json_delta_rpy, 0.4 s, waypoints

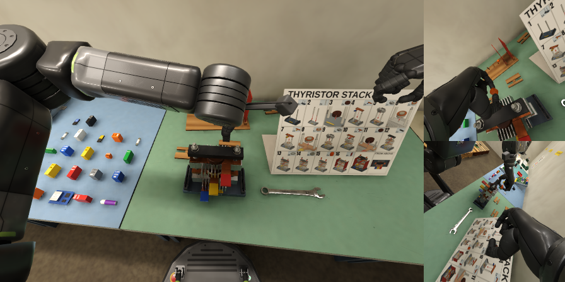R 407 -404 316, 0 0 -100, 0 100 0, 17, tips 17 25 107, 17 69 108, 6 44 75, -10 40 66, -21 39 59. L 400 -40 222, 1 -1 -100, -100 5 -1, 4, tips 18 -33 106, 18 -60 108, 7 -45 63, -10 -43 56, -22 -42 51. Base. Head 0 48. Camera 104 -3 563, 62 0 -79, 0 -100 0

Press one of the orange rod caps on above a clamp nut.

{"right": {"position": {"x": -0.4, "y": 0.0, "z": 0.3}, "thumb": {"thumb_x": 0.5, "thumb_y": -0.8, "thumb_z": -0.3}, "index": {"index_x": 0.0, "index_y": -0.1, "index_z": 0.0}, "middle": {"middle_x": 0.0, "middle_y": -0.1, "middle_z": 0.5}, "ring": {"ring_x": -0.1, "ring_y": 0.1, "ring_z": -0.6}, "little": {"little_x": 0.2, "little_y": 0.1, "little_z": 0.0}}, "left": {"position": {"x": -46.5, "y": -23.8, "z": 11.3}, "rotation": {"roll": -0.3, "pitch": 0.5, "yaw": -0.9}, "grip": 0.00, "thumb": {"thumb_x": 0.6, "thumb_y": -8.9, "thumb_z": -4.1}, "index": {"index_x": 1.7, "index_y": 8.9, "index_z": -4.9}, "middle": {"middle_x": 0.0, "middle_y": 0.0, "middle_z": -0.1}, "ring": {"ring_x": -0.1, "ring_y": -0.3, "ring_z": -0.2}, "little": {"little_x": 0.7, "little_y": 0.8, "little_z": 0.8}}, "base": {"forward": 0.1, "left": 0.0, "turn_left": 0.0}, "head": {"pan": 0.1, "tilt": 0.0}}
